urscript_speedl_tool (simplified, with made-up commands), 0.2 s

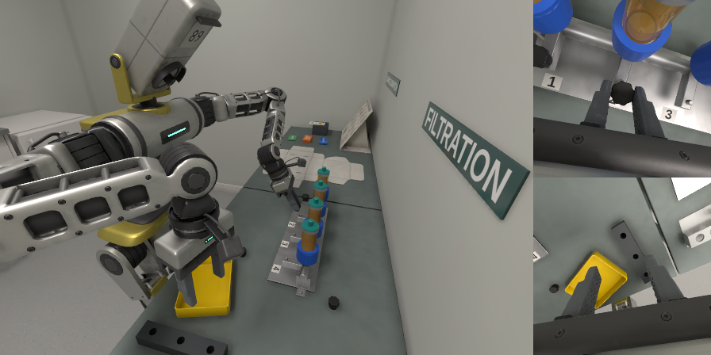R -98 350 287, 0 100 0, -55 0 -84, 55. L 111 495 739, 48 87 -11, -22 0 -98, 26. Base. Camera 594, 1 46 89, 100 -1 0

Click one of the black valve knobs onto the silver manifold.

right: speedl(in_tool([0.000, 0.000, 0.000, 0.00, 0.00, 0.00]), a=5)
right: rq_move(127)
left: speedl(in_tool([0.001, -0.005, 0.004, 0.00, 0.00, 0.00]), a=5)
left: rq_move(228)
set_base([0.000, 0.000, 0.00])
